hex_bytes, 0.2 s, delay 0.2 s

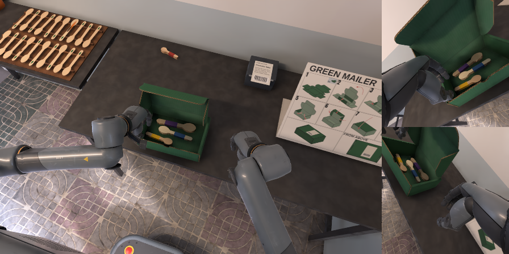R 155 743 300, 0 100 0, -18 0 98, 30, tips 16 23 124, 26 70 125, 6 70 125, -15 70 121. L -159 757 399, 2 100 6, -30 6 -95, 30, tips 17 -24 124, 26 -71 125, 6 -70 124, -15 -70 121. Base. Camera 1659, 0 88 47, 100 0 0

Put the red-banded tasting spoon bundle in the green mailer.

800800800800800800ADB8008008008008008008008008008008008005C48247DE80680586DAF9800800800800800800800800800800800800800800800
